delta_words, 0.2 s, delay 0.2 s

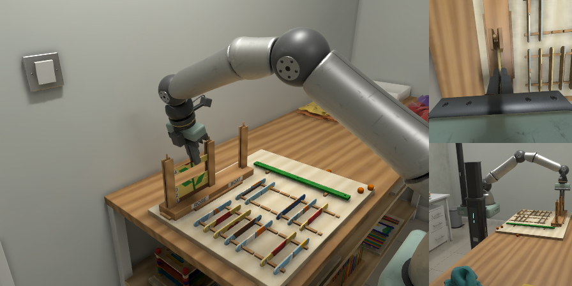R -63 440 887, 19 96 20, 73 0 -69, 3. Base. Camera 593, -1 40 92, 100 2 0

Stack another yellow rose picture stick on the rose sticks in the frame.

R down 36 tipaway 0 close 3 B500500500
